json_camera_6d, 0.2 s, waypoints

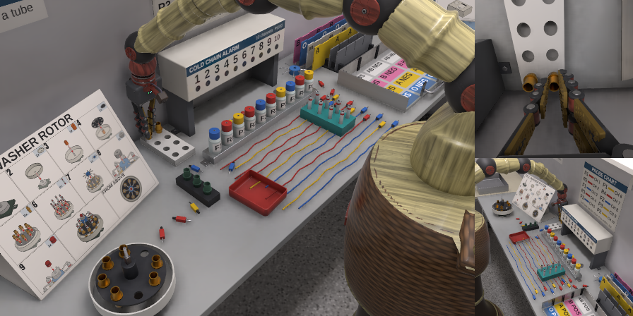R -269 -90 1344, -8 70 71, -68 48 -55, 15. Base. Camera 871, 0 -76 -65
{"arm": {"position": [-0.269, -0.090, 1.344], "rotation": [0.730, 0.529, -0.432, -0.678, 0.485, -0.552], "gripper": 0.015}, "base": [0.000, 0.000, 0.000]}

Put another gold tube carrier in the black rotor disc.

{"arm": {"position": [-0.269, -0.113, 1.321], "rotation": [0.730, 0.530, -0.432, -0.678, 0.484, -0.553], "gripper": 0.008}, "base": [0.000, 0.000, 0.000]}
